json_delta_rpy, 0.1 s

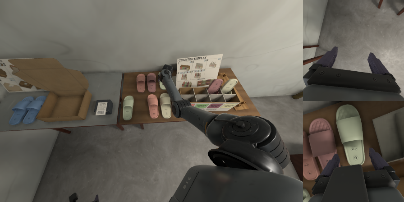R 556 -635 831, 22 -26 -94, -76 -65 0, 94. L 326 328 867, 35 14 -93, -48 -82 -30, 94. Base. Head -49 60. Camera 204 -50 1586, 33 -37 -87, -75 -66 0

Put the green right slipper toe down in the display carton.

{"right": {"position": {"x": -0.5, "y": -0.3, "z": -5.6}}}
